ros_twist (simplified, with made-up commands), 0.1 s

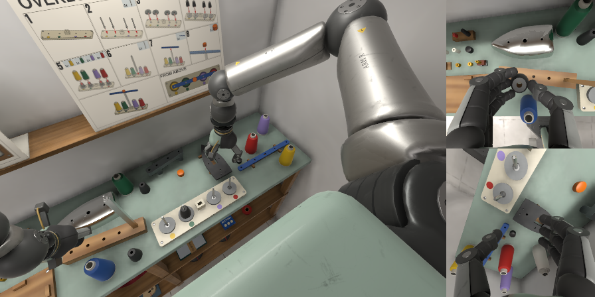R 494 -284 151, 2 -3 -100, 80 60 0, 65, tips 0 -42 145, 23 40 147, 0 40 146, -23 39 147. L 480 233 159, 45 7 -89, -12 -98 -13, 26, tips 0 21 145, 23 -14 145, 0 -23 147, -23 -16 145. Base. Camera 119 -41 754, 53 -34 -78, -54 -84 0

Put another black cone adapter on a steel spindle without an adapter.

right_twist: {linear: {x: 0.000, y: 0.000, z: 0.000}, angular: {x: 0.00, y: 0.00, z: 0.00}}
right_gripper: {position: 0.064}
right_thumb: {thumb_x: 0.000, thumb_y: 0.000, thumb_z: 0.000}
right_index: {index_x: 0.000, index_y: 0.000, index_z: 0.000}
right_middle: {middle_x: 0.000, middle_y: 0.000, middle_z: 0.000}
right_ring: {ring_x: 0.000, ring_y: 0.000, ring_z: 0.000}
left_twist: {linear: {x: -0.129, y: -0.197, z: 0.004}, angular: {x: -0.16, y: -0.07, z: -0.39}}
left_gripper: {position: 0.011}
left_thumb: {thumb_x: 0.000, thumb_y: 0.000, thumb_z: 0.000}
left_index: {index_x: 0.000, index_y: 0.000, index_z: 0.000}
left_middle: {middle_x: 0.000, middle_y: 0.000, middle_z: 0.000}
left_ring: {ring_x: 0.000, ring_y: 0.000, ring_z: 0.000}
cmd_vel: {linear: {x: 0.000, y: 0.000}, angular: {z: 0.00}}
